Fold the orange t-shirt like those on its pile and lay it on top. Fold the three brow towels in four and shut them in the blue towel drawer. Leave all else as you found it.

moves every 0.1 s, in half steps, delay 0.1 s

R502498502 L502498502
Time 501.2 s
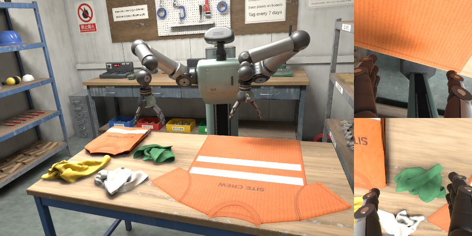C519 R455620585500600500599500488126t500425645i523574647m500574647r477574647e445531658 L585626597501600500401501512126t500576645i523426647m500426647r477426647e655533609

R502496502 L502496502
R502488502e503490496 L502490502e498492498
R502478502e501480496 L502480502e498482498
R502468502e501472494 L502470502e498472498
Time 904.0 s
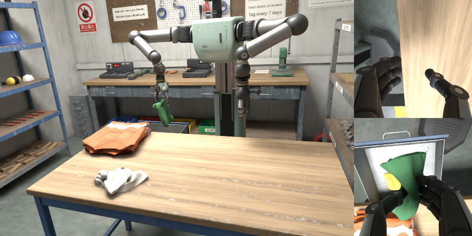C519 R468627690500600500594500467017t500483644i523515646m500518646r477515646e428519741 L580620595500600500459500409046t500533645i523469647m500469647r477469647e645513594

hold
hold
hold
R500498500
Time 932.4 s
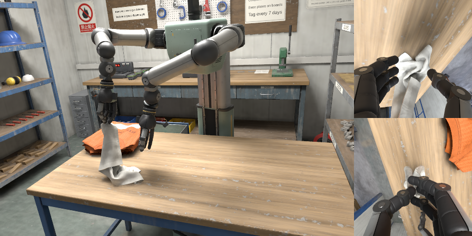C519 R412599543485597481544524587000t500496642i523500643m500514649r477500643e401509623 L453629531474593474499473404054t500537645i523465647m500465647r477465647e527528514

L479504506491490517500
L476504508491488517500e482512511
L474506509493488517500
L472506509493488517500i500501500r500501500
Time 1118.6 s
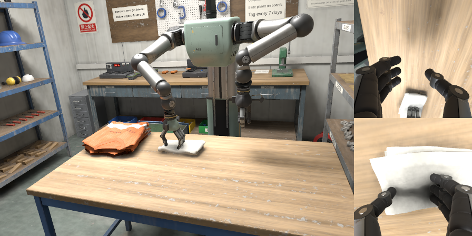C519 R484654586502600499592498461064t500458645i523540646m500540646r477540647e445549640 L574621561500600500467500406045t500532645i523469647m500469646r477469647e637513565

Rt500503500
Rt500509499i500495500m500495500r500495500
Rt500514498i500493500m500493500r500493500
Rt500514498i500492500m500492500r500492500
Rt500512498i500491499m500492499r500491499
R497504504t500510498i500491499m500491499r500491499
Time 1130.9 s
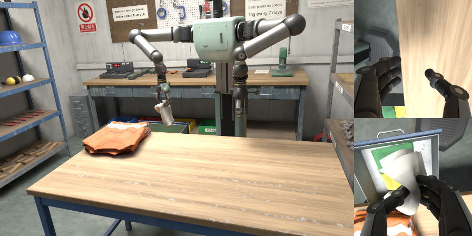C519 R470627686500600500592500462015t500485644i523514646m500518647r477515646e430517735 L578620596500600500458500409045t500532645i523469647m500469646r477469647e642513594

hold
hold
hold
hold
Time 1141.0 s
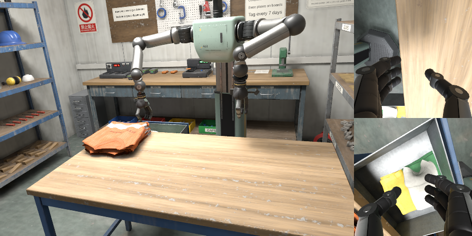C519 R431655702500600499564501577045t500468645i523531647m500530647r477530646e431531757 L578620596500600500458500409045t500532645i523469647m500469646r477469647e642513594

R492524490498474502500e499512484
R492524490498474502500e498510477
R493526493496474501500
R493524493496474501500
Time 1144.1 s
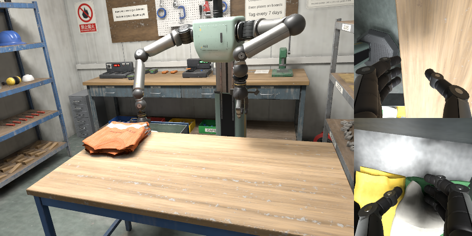C519 R428687697499600492513508599041t500471645i523529647m500529647r477529646e435550742 L578620596500600500458500409045t500532645i523469647m500469646r477469647e642513594

Rt500505499i500497500m500497500r500497500
Rt500502500
Rt500503500i500496500m500496500r500495500
Rt500502500i500499500m500499500r500499500
Rt500506498i500497499m500497499r500498499
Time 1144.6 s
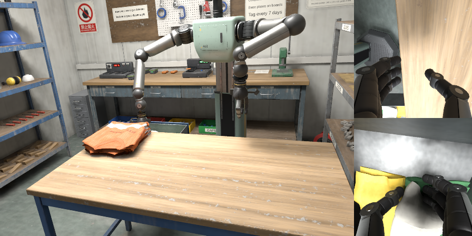C519 R428687697499600492513508599034t500474645i523526647m500525646r477526646e435550742 L578620596500600500458500409045t500532645i523469647m500469646r477469647e642513594

Rt500502500i500498500m500498500r500498500
Rt500502500i500496500m500496500r500496500
Rt500501501
Ri500499500m500500501r500500501
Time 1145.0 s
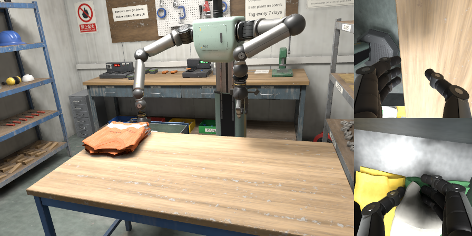C519 R428687697499600492513508599028t500477644i523523646m500523646r477523646e435550742 L578620596500600500458500409045t500532645i523469647m500469646r477469647e642513594

Rt500506499i500498500m500498500r500498500
Rt500510497i500496499m500495499r500495499
Rt500511496i500494498m500494498r500494498
Ri500495499m500495499r500494499
Rt500506498i500496499m500496499
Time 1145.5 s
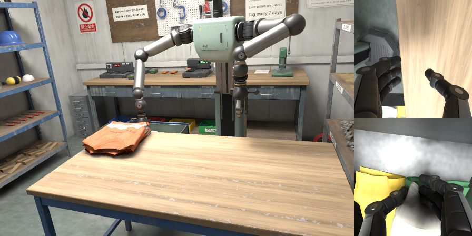C519 R428687697499600492513508599016t500484643i523519646m500518646r477520646e435550742 L578620596500600500458500409045t500532645i523469647m500469646r477469647e642513594

Ri500497500r500496500
Rt500503500m500497500r500497499
Ri500498500r500497499
Rt500503500i500498500m500497500r500497499
Ri500498500r500497500
Rt500503499i500498500m500497499
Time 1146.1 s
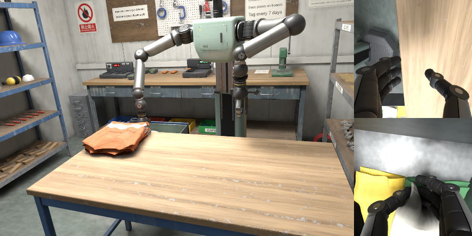C519 R428687697499600492513508599006t500490642i523513645m500514646r477515646e435550742 L578620596500600500458500409045t500532645i523469647m500469646r477469647e642513594

Rt500503499i500498500m500497499r500496499
Rt500504499i500498500m500496499
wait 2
Rt500504499i500499500m500496499r500497499
hold
Ri500499500
R500492500502500500500i500499500m500495499r500496500
R500486498504502499500t500504499
R499480496506502499500i500499500
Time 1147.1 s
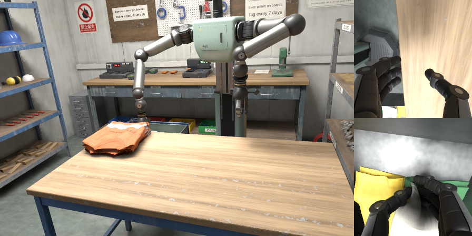C519 R428687697499600492513508599005t500491642i523510645m500514646r477513645e435550742 L578620596500600500458500409045t500532645i523469647m500469646r477469647e642513594

R499476496506502499500t500505499i500499500m500494499r500496499
R497474495506502499500t500505498i500498500m500494498
R497472495504502499500
R497472493504502499500t500506498m500493498r500496499
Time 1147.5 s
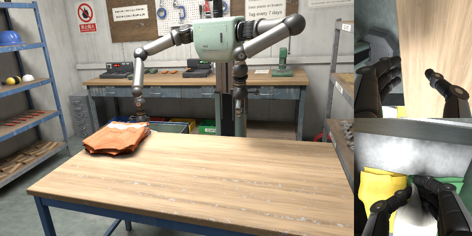C519 R427682696500600497515503599005t500492643i523509645m500514647r477512646e434547741 L578620596500600500458500409045t500532645i523469647m500469646r477469647e642513594

R497474495506504499500
R497476493508504499500i500499500
R497476493509504497500r500496499
R496474491509506497500i500499500m500492498
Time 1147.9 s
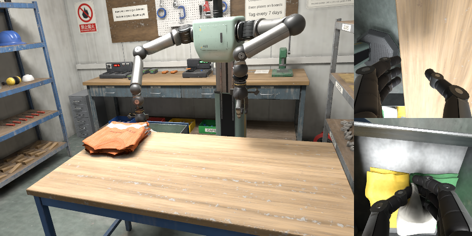C519 R426677695500600501517499599004t500492643i523508645m500514647r477512646e433544739 L578620596500600500458500409045t500532645i523469647m500469646r477469647e642513594

R496474491509506497500t500506497r500495498
R496476489509506497500
R496478491511506498500m500492497e502490468
R497480493511506498500e502492466
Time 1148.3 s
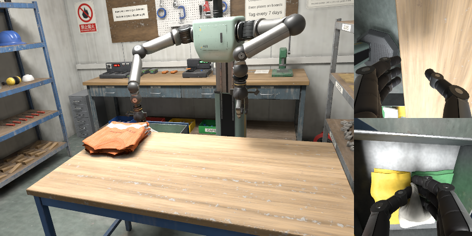C519 R425672693502600507521492597004t500492643i523507645m500514647r477511646e433543735 L578620596500600500458500409045t500532645i523469647m500469646r477469647e642513594

R499484494509506497500i500499500
R500492500
R500496500
hold
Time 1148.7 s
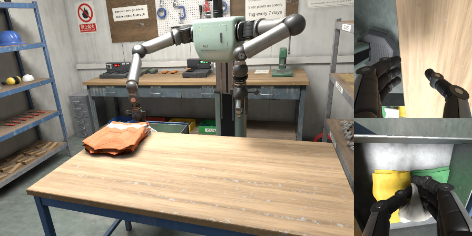C519 R425669692504599513524486596004t500492643i523507645m500514647r477511646e433541731 L578620595500600500458500409045t500532645i523469647m500469646r477469647e642513594

hold
hold
R502498500
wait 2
R506492503502496498500
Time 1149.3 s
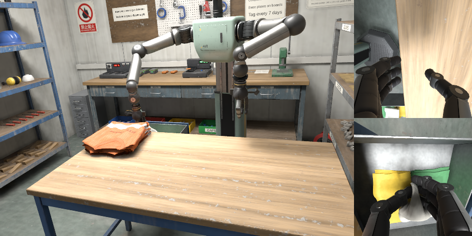C519 R425669692504599513524486596004t500492643i523506645m500514647r477511646e433541731 L578620596500600500458500409045t500532645i523469647m500469646r477469647e642513594

R509488506506490499500
R511484506508488499500
R513480506508488499500
R517478507506488499500t500506498
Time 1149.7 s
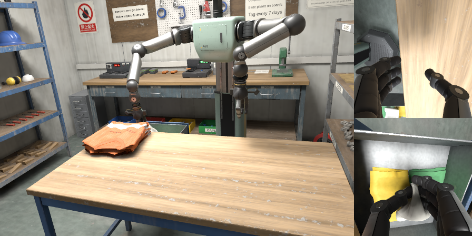C519 R426667692504598517519482597004t500492643i523506645m500514647r477511646e433540729 L578620596500600500458500409045t500532645i523469647m500469646r477469647e642513594

R517480507506488499500
R517486509508490499500
R515490509508490499500
R514494511508488499500m500491497
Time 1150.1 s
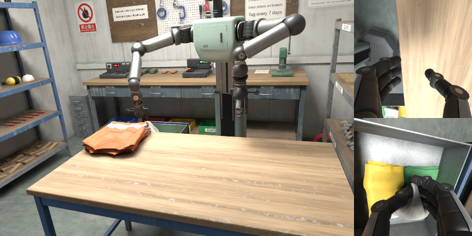C519 R429663694503597523510477597004t500493643i523506645m500514647r477511646e433538728 L578620596500600500458500409045t500532645i523469647m500469646r477469647e642513594

R514498515508488499500
R513502519508488499500e504512491
R513502521510488500500e505518495
R513502521510488502500e506514491
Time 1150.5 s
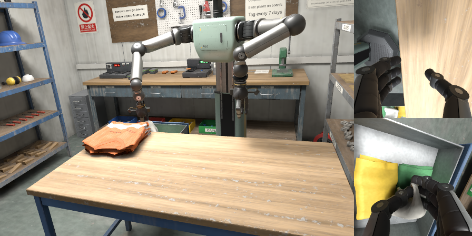C519 R432663697501596529502471596004t500493643i523506645m500514648r477510646e433539726 L578620596500600500458500409045t500532645i523469647m500469646r477469647e642513594

R513502519510488500500t500506498
R509502516508490499500
R508502512508490499500r500496499
R505500507i500499500
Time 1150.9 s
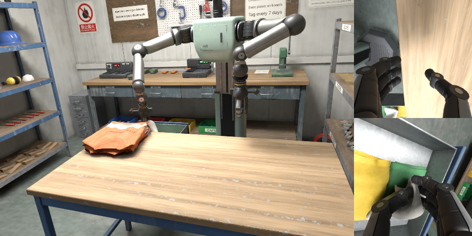C519 R434664701498594535494465593004t500494643i523506645m500515648r477510646e434541724 L578620596500600500458500409045t500532645i523469647m500469646r477469647e642513594

R501498504502498500500
hold
R502498502t500506497r500496498
Ri500499499m500490496
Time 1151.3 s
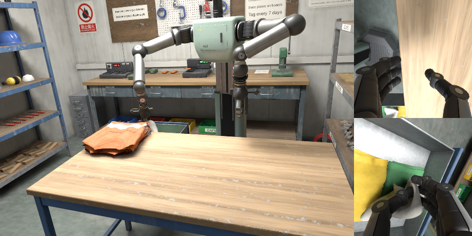C519 R434664702497593538491462592004t500494643i523506645m500515648r477510646e435541723 L578620596500600500458500409045t500532645i523469647m500469646r477469647e642513594

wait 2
Rm500490497
R502500500
R502500498500498500500 B500500498
R503498494 B501500496
R503498492500498500500 B501500494
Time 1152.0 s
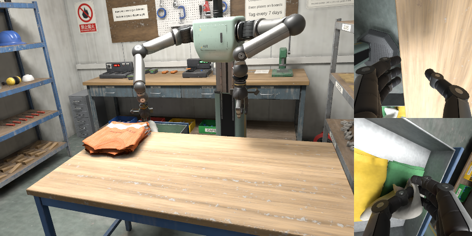C519 R434664702496593538491462592004t500493643i523505644m500515648r477509646e435542722 L577620596500600500458500409045t500532645i523469647m500469646r477469647e641513594

R504498491500496500500 B501500493
R506498487 B502500491
R507498483500496500500 B503500489
R508500481500494500500 B503501487
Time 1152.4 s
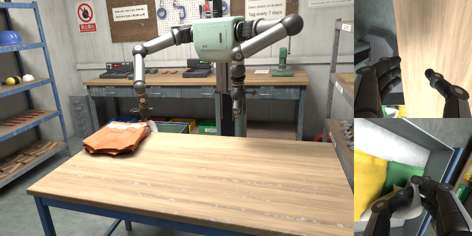C519 R434664701497593538491462592004t500493643i523505644m500515648r477509646e435542723 L574620595500600500456500410045t500532645i523469647m500469646r477469647e638513592

R508500479500494500500 B503501486
R511498475500494500500 B503500484
R513498474498492500500 B503500483
R511498474498492500500 B504500481
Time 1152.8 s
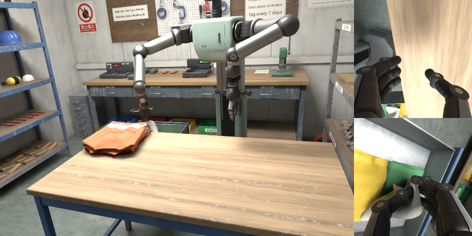C519 R434664701497592538491462592004t500493643i523505644m500515648r477509646e436543723 L567620594500600500452500412045t500532645i523469647m500469646r477469647e632513588

R511498472500492500500 B505501480
R512498468500492500500 B505501479
R514498466500492500500 B504500478
R514498466500490500500 B504500478
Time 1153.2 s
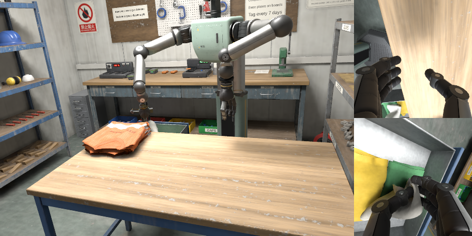C519 R434664701497593537491462592004t500493643i523505644m500515648r477509646e437543724 L558620593500600500446500416045t500532645i523469647m500469646r477469647e623513583

R514498468500490500500 B505500477
R514498466500490502500 B505501476
R513498462500490500500 B505501476
R515498462500490500500 B505501476
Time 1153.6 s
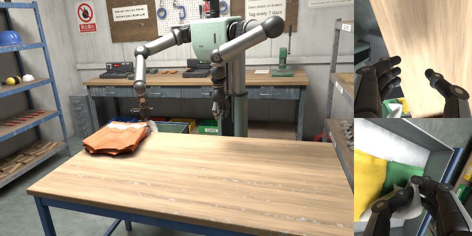C519 R434664702496593538490462592004t500493643i523505644m500515648r477509646e438544725 L548620593500600500441500419045t500532645i523469647m500469646r477469647e612513578

R515498464500490500500 B505500475
R514500466500492500500 B505500476
R514500466500492500500 B505500477
R514498466498490500500 B505501477
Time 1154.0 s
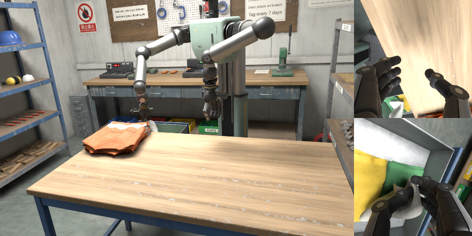C519 R434664702497592538491462592004t500493643i523505644m500515648r477509646e440545726 L538620593500600500435500424045t500532645i523469647m500469646r477469647e600513574

R514498466498490500500 B505501477
R512498468500492500500 B505500478
R512498470500492500500 B504500480
R511498474500492500500 B504500481
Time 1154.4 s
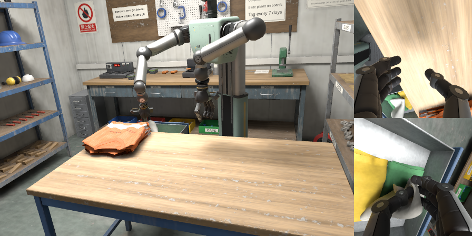C519 R434664701497593538491462592004t500493643i523505644m500515648r477509646e441546727 L528620594500600500430500429045t500532645i523469647m500469646r477469647e588513571

R511498475500492500500 B504501481
R511498475500492500500 B504501483
R510500479500494500500 B503500485
R510498479500494500500 B503500486
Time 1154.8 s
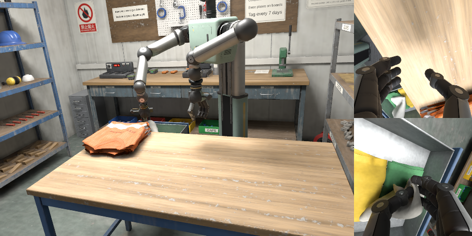C519 R434664702497593538490462592004t500493643i523505644m500515648r477509646e443547727 L520620595500600500426500433045t500532645i523469647m500469646r477469647e579513569

R507498483 B502500487
R506498487500496502500 B502500489
R506498489 B502500492
R505498493500498500500 B502501494
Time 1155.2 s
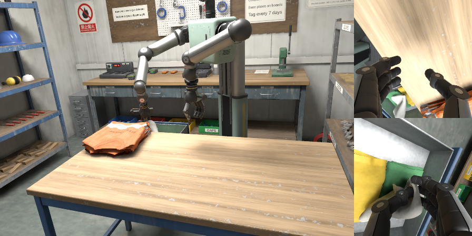C519 R434664702496593538491462592004t500493643i523505644m500515648r477509646e444547728 L515620597500600500424500435045t500532645i523469647m500469646r477469647e572513568

R503500492 B501500495
R503500496500498500500 B500500497
hold
hold
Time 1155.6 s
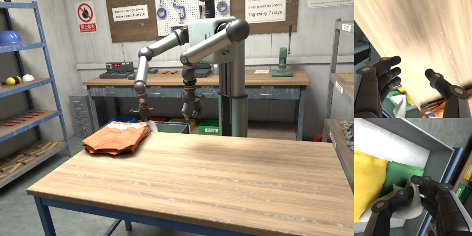C519 R434664702496592538491462592004t500493643i523505644m500515648r477509646e444547728 L513621597500600500423500436045t500532645i523469647m500469646r477469647e570513568

hold
R502498502
hold
hold
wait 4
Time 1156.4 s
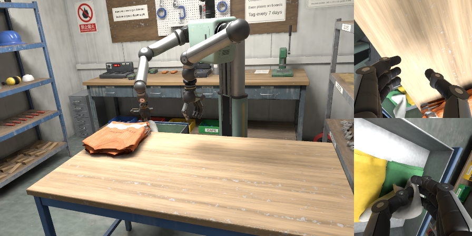C519 R434664702496592538491462592004t500493643i523505644m500515648r477509646e444547728 L513620597500600500423500436045t500532645i523469647m500469646r477469647e570513568

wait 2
R500498502494510499500 L493498517500498500500
R500498502488522498500 L484500534502496502500
R499498506486526498500 L475500546502496502500
R499498506488526498500 L470500553502496502500
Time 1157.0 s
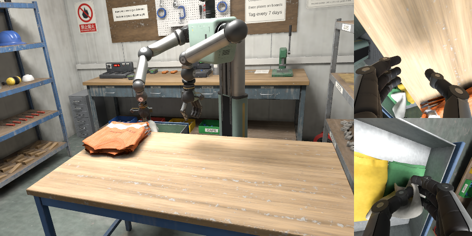C519 R434664702501594533501467594004t500493643i523505644m500515648r477509646e443547731 L511621601499600501424500435045t500532645i523469647m500469646r477469647e567513568

R497498504488526498500 L467500561502496502500
R498498502486528498500 L464502565502496502500
R500498502486526498500 L461502568502496500500e427504523
R497498504486526498500 L459502572502496502500e421502530
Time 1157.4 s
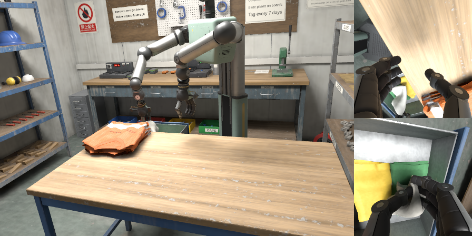C519 R434664702508597523519476595004t500493643i523505644m500514648r477510646e441547739 L503621614498600502426500432045t500532645i523469647m500469646r477469647e556514571

R497498504486526498500 L458502574502496502500e428504530
R497498504486526498500 L460502572502496502500e431506532
R500498502487526496500 L463504569502496502500
R502498502489528496500 L462504566502496502500
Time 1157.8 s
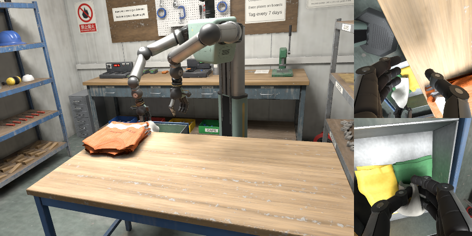C519 R433664702513598512537484592004t500493643i523505644m500514648r477510646e440547749 L494622629497600503428500430045t500532645i523469647m500469646r477469647e539515577

R500498502486528498500 L464508567
R500498502486524498500 L462510566504500503500
R500498502490518498500 L461514570
R500498500492512501500 L461518570502500502500
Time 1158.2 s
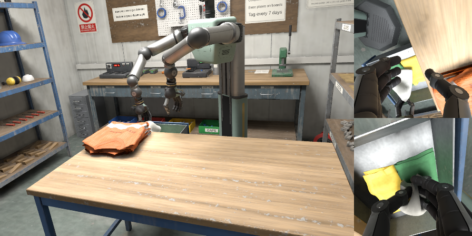C519 R433664702517599500554491584004t500493643i523505644m500514648r477510646e440549758 L485624643496600504429500429045t500532645i523469647m500469646r477469647e526519586

R500500502494508499500 L459524572502500502500e440522560
R500500502494506499500 L459526572
R498500500492506499500 L461528568502502502500
R500500500492508499500 L464532567504502503500
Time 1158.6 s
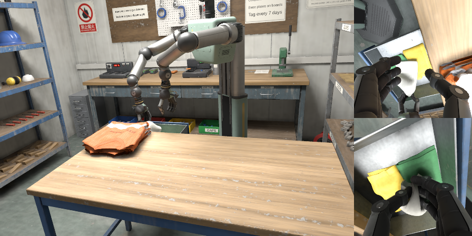C519 R433665702517598494559495581004t500493643i523505644m500514648r477510646e440549762 L475630659495600505429500429045t500532645i523469647m500469646r477469647e514523598

R500498500494508501500 L465534559
R500498500494508501500 L468534551501500504500
R502498500494508499500 L474534542501500504500
R502498500494506499500 L478536533
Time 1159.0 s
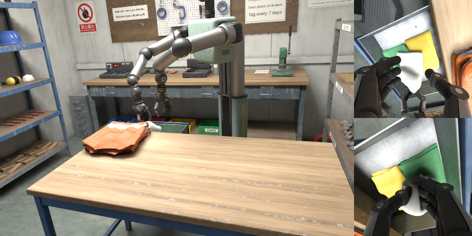C519 R432665702517598488563499577004t500493643i523505644m500514648r477510646e441550767 L467638671493600506429500430045t500532645i523469647m500469646r477469647e506531610

R502498500496504499500 L482540523504500503500
L487546518504502503500
L487552514
L488556512502502502500e494532531
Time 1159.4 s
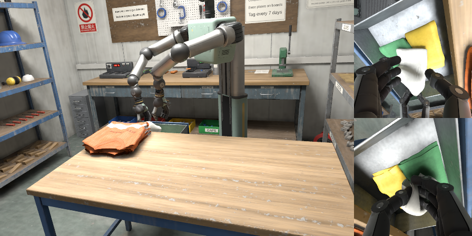C519 R432665702517597485565500576004t500493643i523505644m500514648r477510646e441550769 L462648676493599508428500431045t500532645i523469647m500469646r477469647e504538617

L490556510
L492552511502500502500
L495542507502500502500
L497530504501502504500
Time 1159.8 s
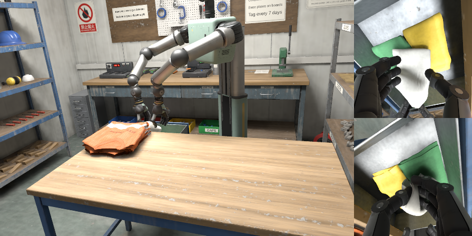C519 R432665702517597485565500576004t500493643i523505644m500514648r477510646e441550769 L460660679492599509428500431045t500532645i523469647m500469646r477469647e503545623

L500514502
L502504500
hold
hold
hold
